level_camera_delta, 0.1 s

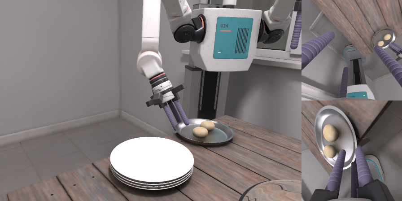R 114 317 740, 47 83 -29, -80 28 -53, 31. L 441 31 631, 0 100 0, -98 0 -21, 116. Camera 332, 1 30 95, 100 -3 0

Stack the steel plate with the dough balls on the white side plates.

R500502500494500491500 L500500500
